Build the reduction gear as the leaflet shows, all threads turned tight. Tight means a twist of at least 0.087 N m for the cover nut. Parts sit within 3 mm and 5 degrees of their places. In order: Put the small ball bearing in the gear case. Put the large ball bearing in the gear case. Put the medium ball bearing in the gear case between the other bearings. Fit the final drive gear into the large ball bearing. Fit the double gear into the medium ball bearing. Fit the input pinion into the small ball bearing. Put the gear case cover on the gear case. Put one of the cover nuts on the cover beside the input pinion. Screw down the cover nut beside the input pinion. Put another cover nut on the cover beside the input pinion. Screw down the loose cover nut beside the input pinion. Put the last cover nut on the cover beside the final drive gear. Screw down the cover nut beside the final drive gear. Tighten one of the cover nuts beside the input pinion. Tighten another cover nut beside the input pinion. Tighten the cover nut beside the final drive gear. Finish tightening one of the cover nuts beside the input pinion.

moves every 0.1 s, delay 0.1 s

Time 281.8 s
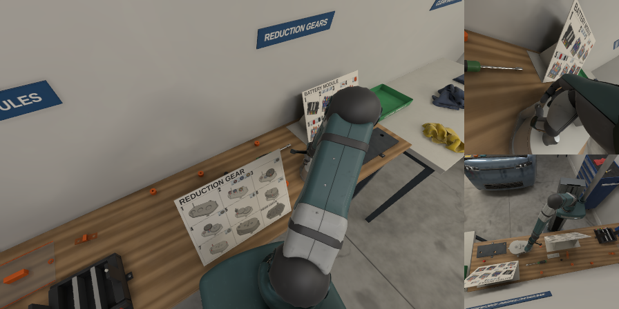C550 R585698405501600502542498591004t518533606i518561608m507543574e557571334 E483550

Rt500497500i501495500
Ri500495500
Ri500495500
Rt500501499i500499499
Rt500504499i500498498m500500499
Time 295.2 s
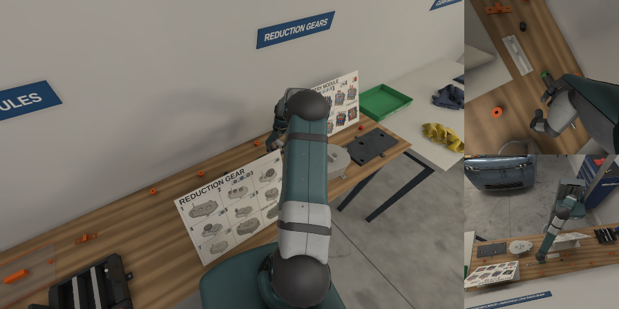C550 R551691405548578459435562544010t517529607i518565608m507544574e538580345 E483550

R483505494491472504500
R483504494491471504500
R483504493491471505500
R483504492491472506500
R484504493492472506500
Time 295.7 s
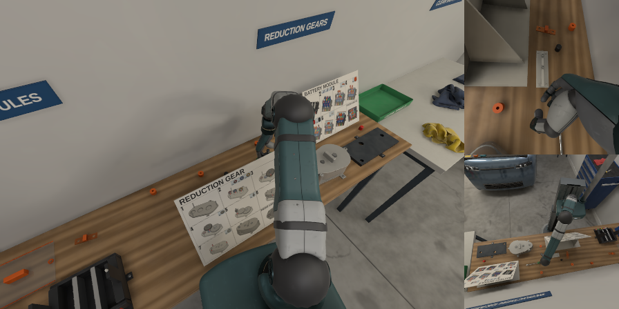C550 R542694402559577475420560495010t517529607i518565608m507544574e532584348 E483550

R484504493492471507500
R484504491492471508500
R484503491492472508500
R484503492492473509500
R485503492491472510500
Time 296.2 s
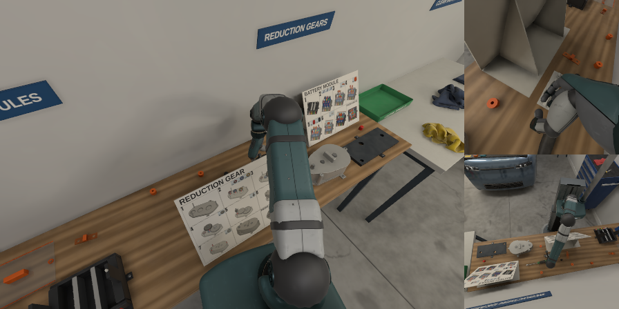C550 R533696399556583494428545447010t517529607i518565608m507544574e526587349 E483550

R485503492491472510500
R485503492491473511500
R484502492491474511500
R484502492491474512500
R485502493491474513500
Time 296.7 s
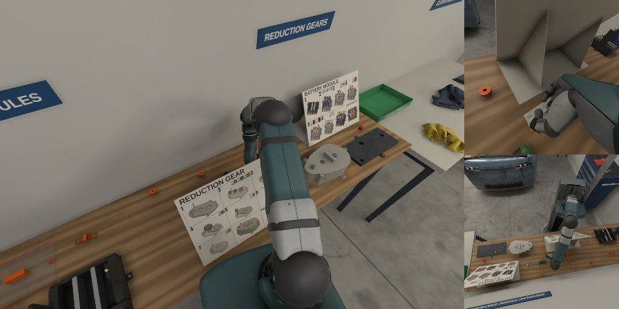C550 R524697395539592504457522412010t517529607i518565608m507544574e521589350 E483550

R485502493491474514500
R486504494491476514500
R486507494491478513500
R489511496493483510500
R494513498495489507500
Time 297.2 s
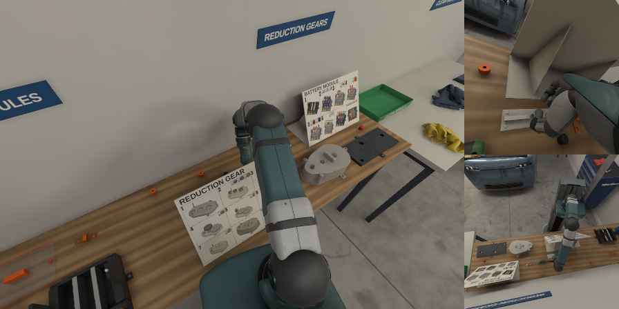C550 R516700392514599500496501400010t517529607i518565608m507544574e516593351 E483550

R498509499
hold
R500500499500500500500
R500500499
hold
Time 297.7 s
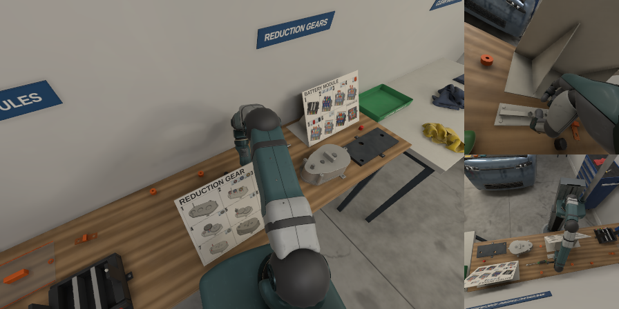C550 R514703391510599498503497400010t517529607i518565608m507544574e515597352 E483550

hold
hold
R500507500
R499515499
R499520499
R499520499
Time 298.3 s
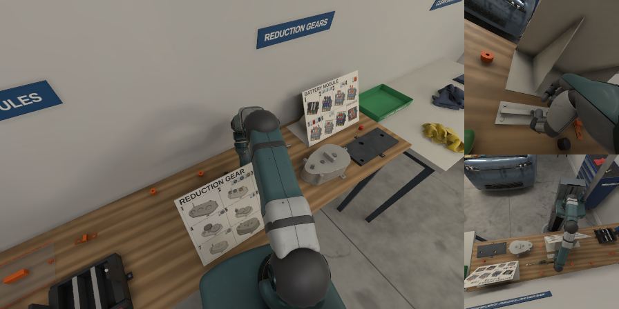C550 R514707391510599498503497400010t517529607i518565608m507544574e515599352 E483550

R500516499
R500512499
R500508500
R500506500
hold
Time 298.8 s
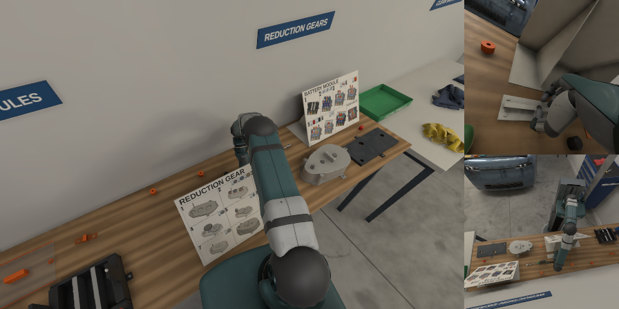C550 R514714391510599498503497400010t517529607i518565608m507544574e515605354 E483550

hold
hold
Rt500505500i500495500
hold
Ri500495500
Ri501494500
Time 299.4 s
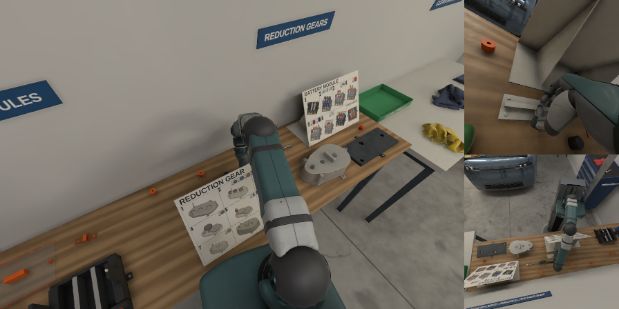C550 R514714391510599498503498400004t517533607i518561608m507544574e515605354 E483550

Ri501495500
Rt501497500i501494500
Rt500496500i500494500
Rt500500499i500499499
Rt500505498i500499498m500500498
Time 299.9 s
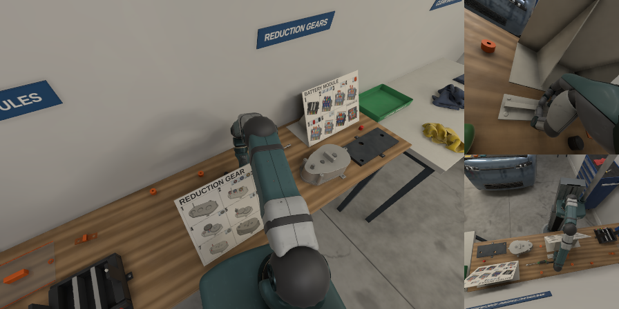C550 R514714391510599498503498400002t518531607i519553609m507544574e515605354 E483550

Rm500500497
Rt500505498i500498498
Ri501496498m500500497
Rt500505498i501495498m500500497
Rm500500497
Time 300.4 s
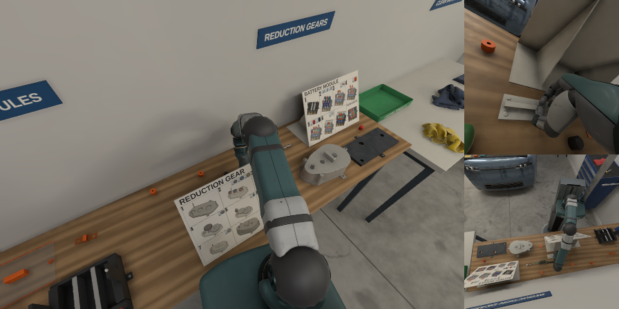C550 R514714391510599498503498400000t518535606i519555608m507544571e515605354 E483550

hold
R500498500m500500497
R500494500
R501486500501501499500i501494497m500500497
R503477500502504498500
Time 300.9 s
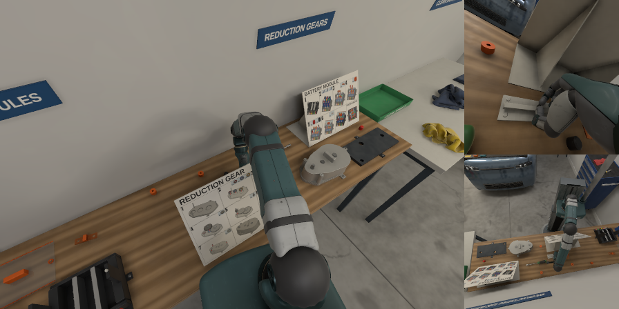C550 R514713390510599498503498400000t517535606i519555608m507544567e515604353 E483550

R507473500502507496500t501506498m500500497
R511474500503512493500
R513479500504515491500
R514485500505516491500m500501499
R513490500504516491500
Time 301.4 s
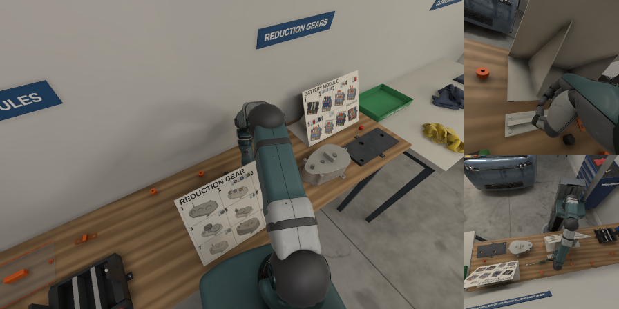C550 R519700391521598501485505401000t517535607i519555608m507544564e517593351 E483550

R513493500504516491500
R514494500504516491500
R514494501504516492500
R515494501504517492500
R515495500504517492500
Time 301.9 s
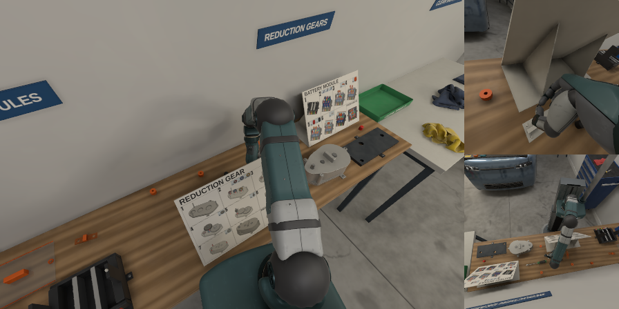C550 R527697391536593500458516411000t517535607i519555608m507545563e522588350 E483550

R515494501505517492500
R515494501504517492500
R516494501504517493500
R516495501504517493500
R516494501504517493500
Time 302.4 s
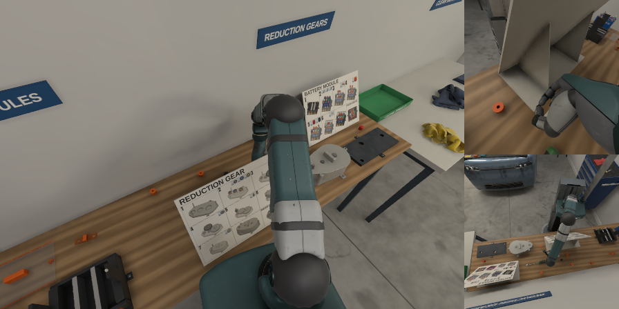C550 R536693391549587494436530429000t517535607i519555608m507545563e527585349 E483550

R516494501504517493500
R516494501504517493500
R516495501504517494500
R516495501504517494500
R516495501504517494500
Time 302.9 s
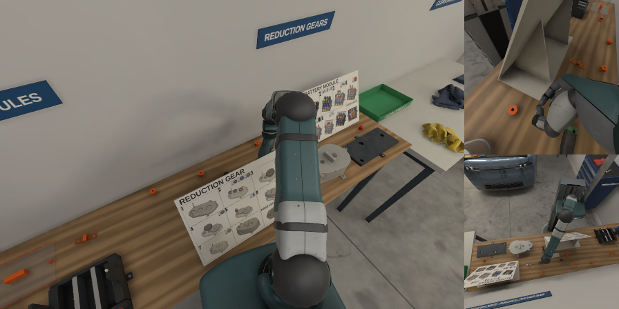C550 R545690391555582483422543454000t517535607i519555608m507545563e532582347 E483550

R516495501504517494500
R515495500505518494500
R515496500505518494500
R515496500505517494500
R514497499505517495500
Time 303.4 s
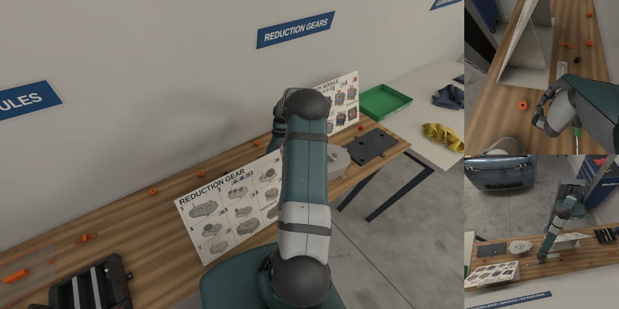C550 R553688391557577472418554484000t517535607i519555608m507545563e538578345 E483550

R514496499506517495500
R513496499506517495500
R513497498506517495500
R513497498506517496500
R513497498506517496500
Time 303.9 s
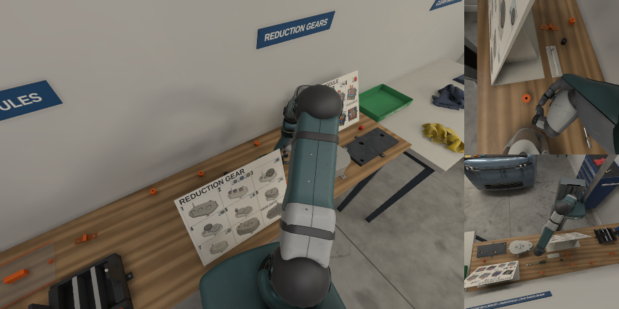C550 R560686390553576462423562515000t517535607i519555608m507545563e542574341 E483550

R513497498506518496500
R513497499507518496500
R513497498507517497500
R512497498507517497500
R512498497507517497500
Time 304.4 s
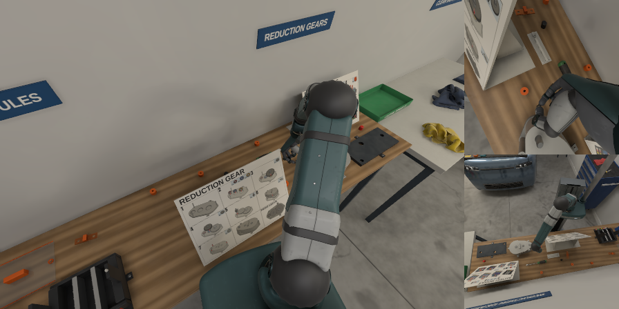C550 R567685389545577455437563545000t517535607i519555608m507545563e546569337 E483550

R512498497507517497500
R512497497507517498500
R513497497507517498500
R512498496507517498500
R512498496508517498500
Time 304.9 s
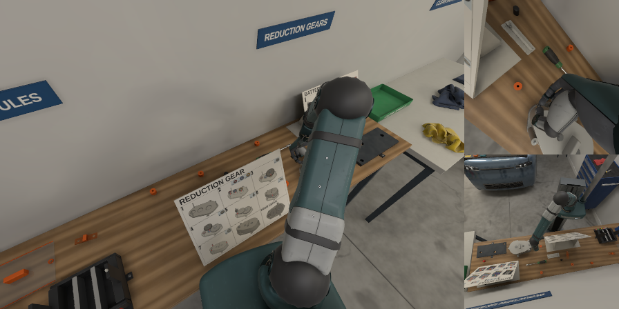C550 R573684387534582453458558570000t517535607i519555608m507545563e549564332 E483550

R512498497508517498500
R512498496508517499500
R512498496508517499500
R512498496509517499500
R512498497509517499500
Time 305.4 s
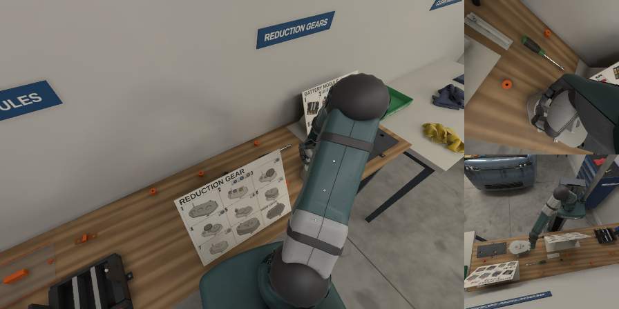C550 R578683385521588457484547587000t517535607i519555608m507545563e551560327 E483550

R512499497509517500500
R512499496509517500500
R513499496509516500500
R513499496509516500500
R513500497509516501500
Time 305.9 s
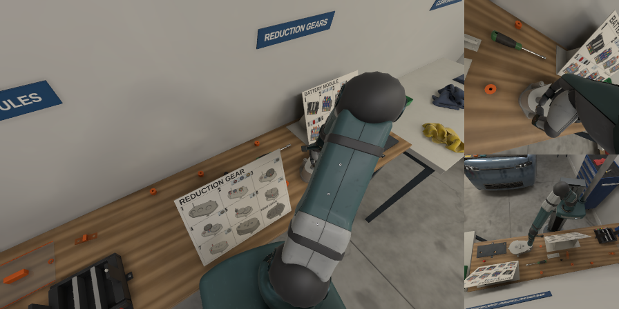C550 R584683384510594467512532594000t517535607i519555608m507545563e554557323 E483550

R512500497510516501500
R513500497510516501500
R513500496510516501500
R513501497510516501500
R513502497511516501500
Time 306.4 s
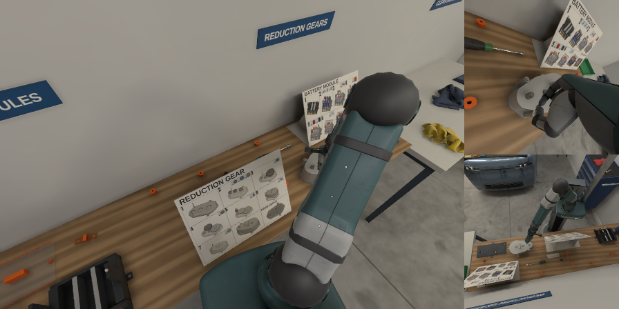C550 R590683383500598483539516591000t517535607i519555608m507545563e556555319 E483550

R512504496511515502500
R513507496511515502500
R513511497511515502500
R511514497510512502500
R507516498507508501500
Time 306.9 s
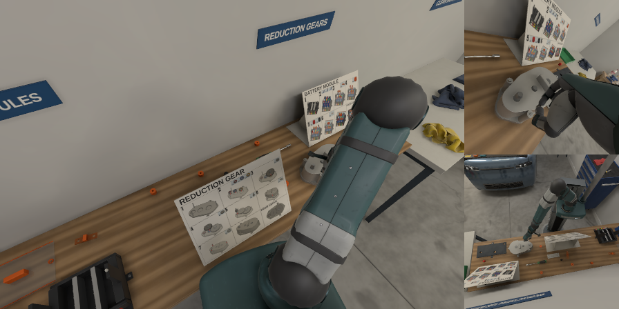C550 R597686382494600503562501578000t517535607i519555608m507545563e560557319 E483550

R504514499504504500500
hold
R500502499500500500500
hold
R500500500
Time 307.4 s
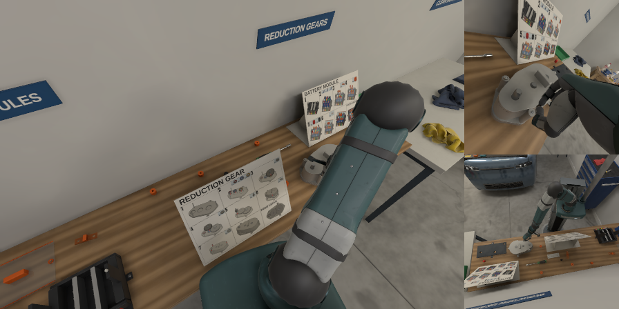C550 R598691382494599509566498575000t517535607i519555608m507545563e563561322 E483550

hold
hold
hold
R501507501
R501513502
R501514502
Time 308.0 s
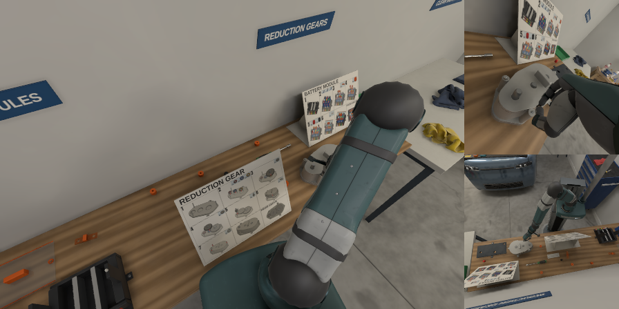C550 R598692382494599508566498575000t517535607i519555608m507545563e563561322 E483550

R501509501
R500506499
R500503499
R500503500
R500504500
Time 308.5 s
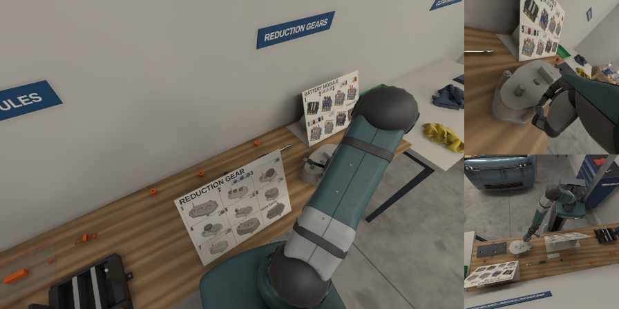C550 R598696383494599509566497575000t518535607i519555608m507545563e565565325 E483550

hold
hold
hold
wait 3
R499503499
hold
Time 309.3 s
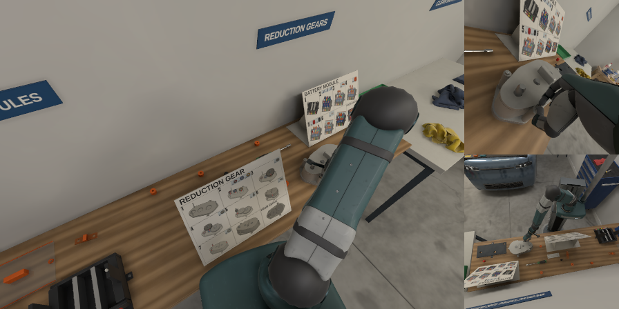C550 R598697383494599509566497575000t518535606i519555608m507545563e565565325 E483550

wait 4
R500503500
R501503501
hold
hold
hold
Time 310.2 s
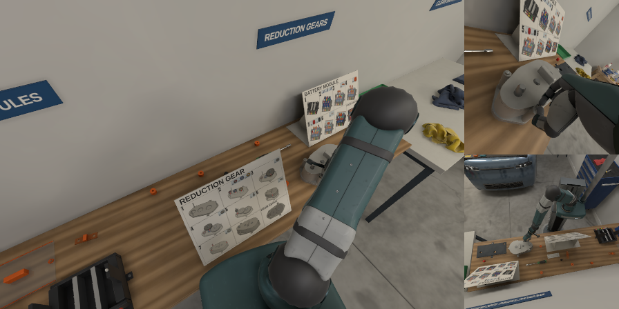C550 R599697383494599509566497575000t518535606i519555608m507545563e565565325 E483550

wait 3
R501502501
hold
R501503500
R501502498500501500500
hold
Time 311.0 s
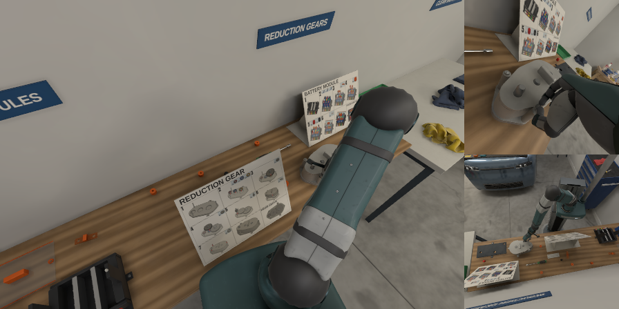C550 R599697383494599509566497575000t518535606i519555608m507545563e565565325 E483550

R500502498
R499502498
R498502498
R497502499t499504498
R497502499499499500500
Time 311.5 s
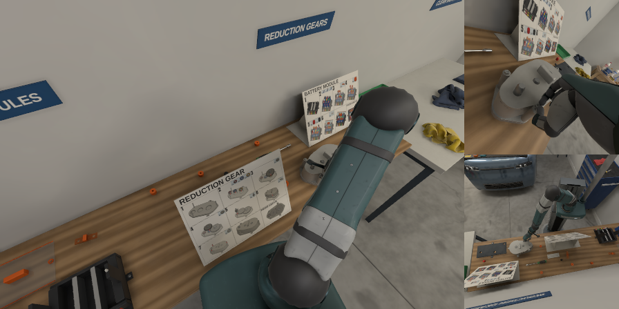C550 R598697382494599509567497574000t518535606i519555608m507545563e565565325 E483550

R498501501t501504498
Rt501503499i500497499
R500499502t501503499
hold
Rt501504499i501497499
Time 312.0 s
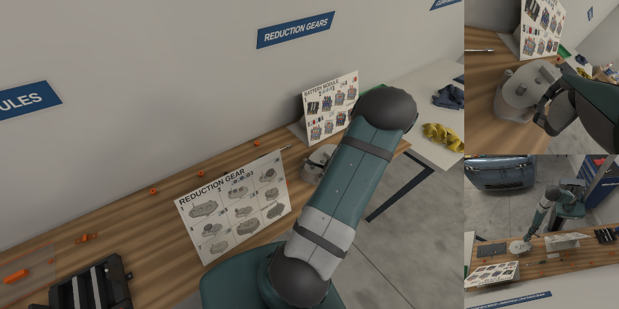C550 R598697383494599508566498575000t518539605i520550606m507545563e565565325 E483550

hold
Rt500502499i500499499m500500501
Rt500498500i499505500m500499505
Rt500494501i498510501m499498508
Rt500493501i498511501m499499506
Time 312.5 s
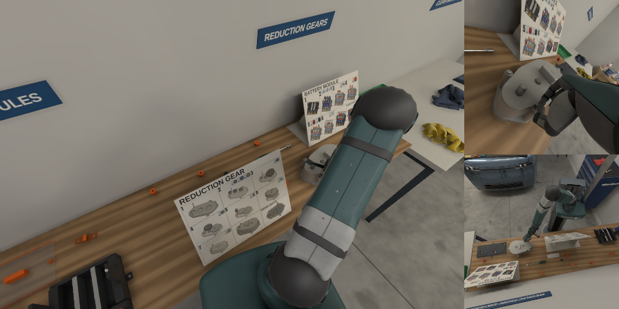C550 R598697383494599508566498575000t518538605i519552607m507544566e565565325 E483550

Rt500495501
Rm500500502
Ri500501500m500500502
Rm500500502
Rm500500502
Rm500500502
R500497500499499499500m500500502
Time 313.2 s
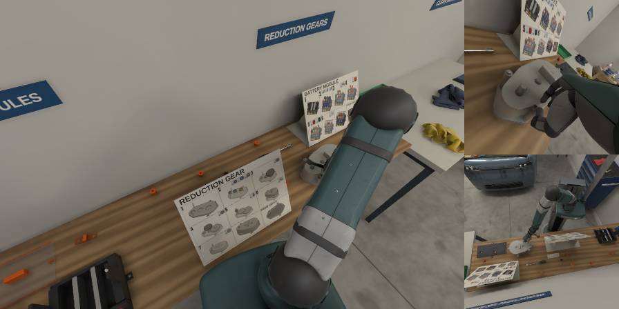C550 R598697383494599508566498575006t518532606i518562608m506543573e565565325 E483550

R500494499498496498500
R500490499497494496500
R500486500497493495500
R500487500497493496500
R500490499497494497500
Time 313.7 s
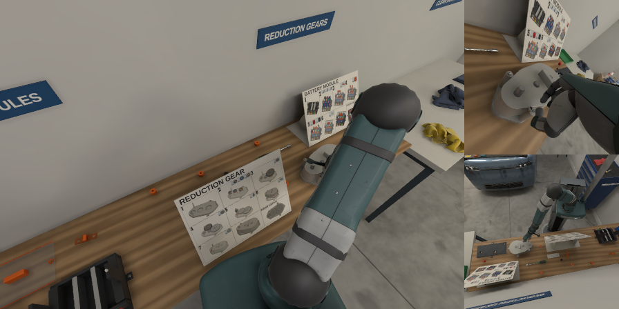C550 R598692382499600504559497581006t518532606i518562608m506543574e563562323 E483550

R499494499
R500497500500499499500
hold
hold
hold
hold
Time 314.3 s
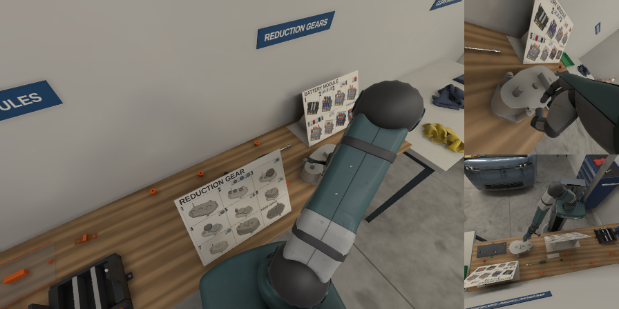C550 R598690382501600502556498583006t518532606i518562608m506543574e562560321 E483550

hold
R496508502500499500500t500497500i500503500
R493515504500498500500
R493518504
R496515502500499500500
R499511501
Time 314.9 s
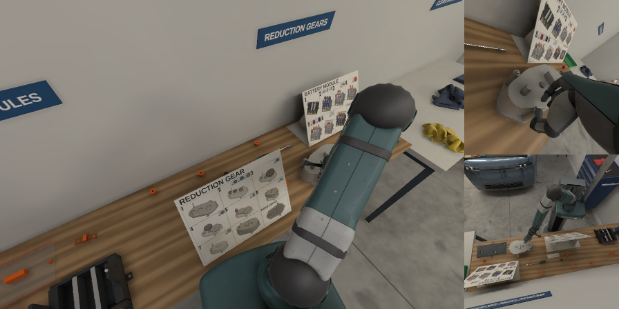C550 R596696383501600502554498584010t518530606i518565608m506543574e563563324 E483550

R500506501
R500503500
hold
hold
hold
Rt500505500i500495500
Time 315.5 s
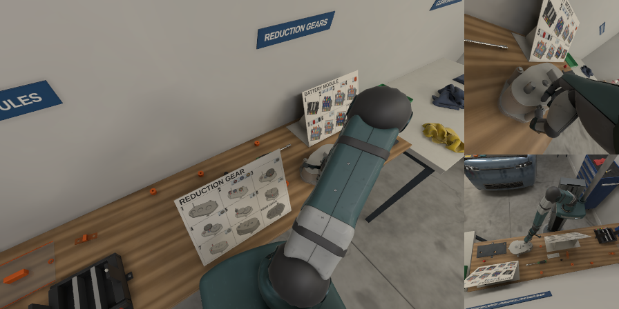C550 R596698383501600502554498584010t518529606i518565608m506543574e564566326 E483550

hold
Ri500495500
Ri501495500
Rt500501500i501495500
Rt500497500i501495500
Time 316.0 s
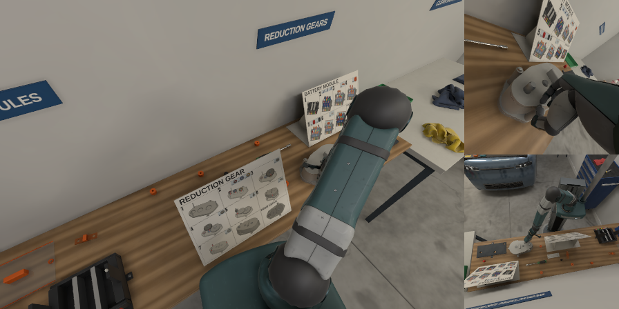C550 R596698383501600502554498584002t518534606i518559608m506543574e564566326 E483550

Rt500496500i500495500
Ri500495500
Rt500502499i500499499
Rt500505499i500498498m500500498
Rt501506498i501498497m500500497
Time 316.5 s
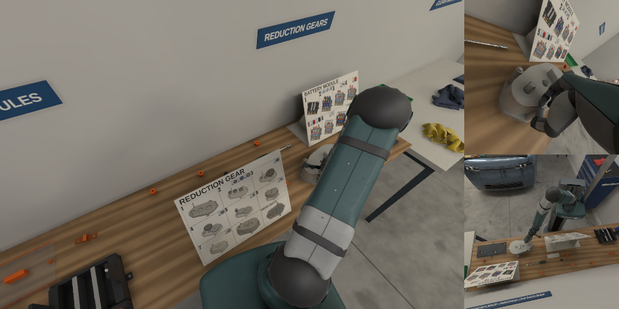C550 R596698383501600502554498584001t518532606i519553608m506543574e564566326 E483550

R500500501i501496498
Rt500505497i501495497m500500497
Rm500500497
Rm500500497
Ri501496498m500500497
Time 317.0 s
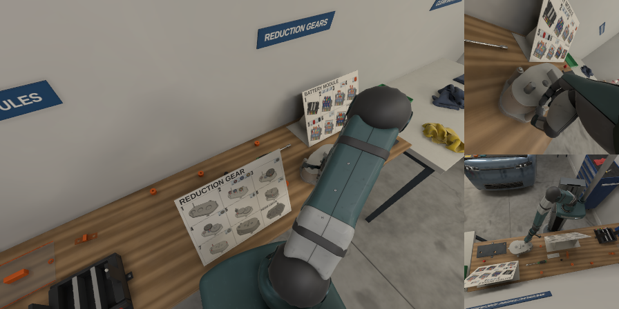C550 R596698384501600502554497584000t519533607i519554607m506543569e564566326 E483550

hold
Rm500500497
R500499501
R500497501m500500497
R501493500
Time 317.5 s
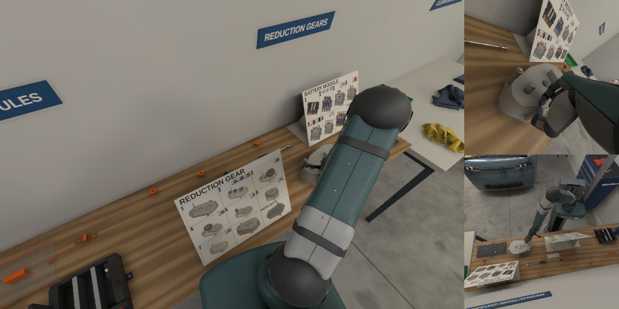C550 R596698384501600502554497584000t518534607i519554608m506543565e564565326 E483550

R502490498
R503487497500501500500m500501499
R505487496500502500500
R505491496
R503495497
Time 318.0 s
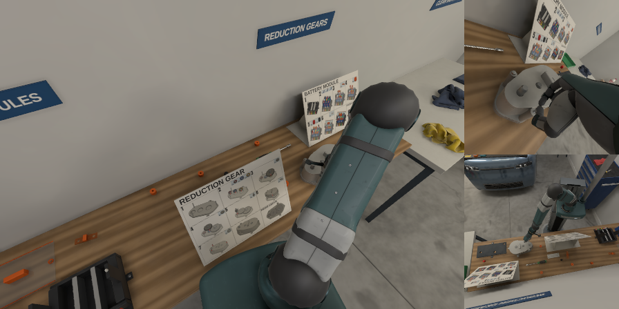C550 R598692382501600502555497583000t518534606i519555608m506544563e563562323 E483550

R501499499
hold
hold
hold
R499506501
R499512502
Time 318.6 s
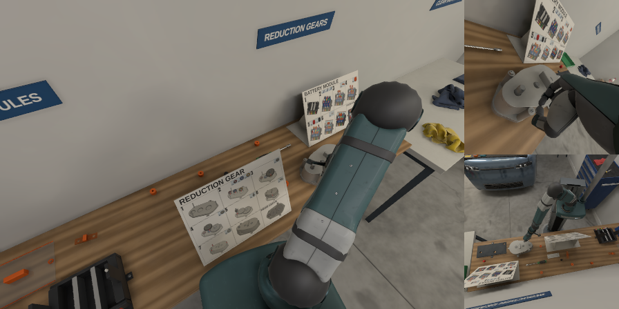C550 R598692382502600502555497583000t518534606i519555608m506544563e563561322 E483550

R499512502
R500507502500500500500
R500504500
R500503500
R500503500
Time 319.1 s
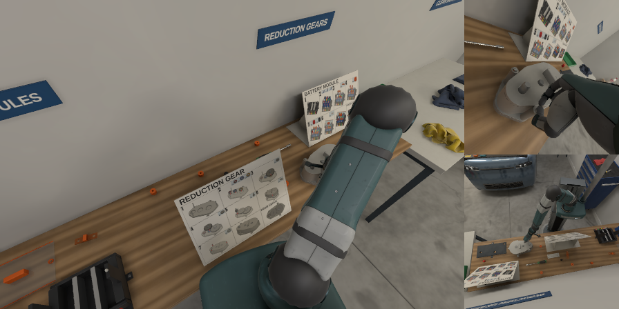C550 R598696383501600502555498583000t518534606i519555608m506544563e564564325 E483550

R500503500
hold
hold
R500502500
hold
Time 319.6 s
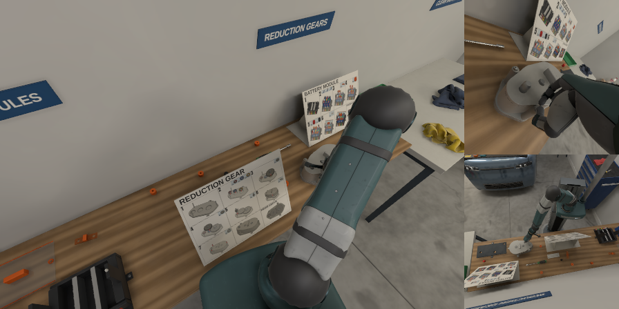C550 R598697383501600502555498583000t517535606i519555608m506544563e564565325 E483550

hold
Rt500502499i500497498
Rt500500501i500499500
Rt500498500i500502500
Rt500495501i500505500
Rt500496500i499507500m500500501
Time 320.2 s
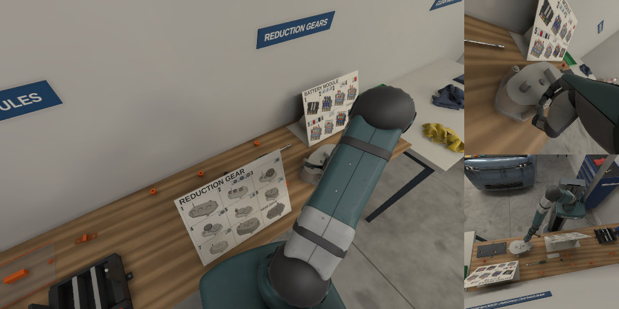C550 R598697383501600502555498583001t517534606i519555608m506544563e564565325 E483550

Rt500499500m500499505
Rm500498507
Rm500499507
Ri500500499m500500506
Rm500501504
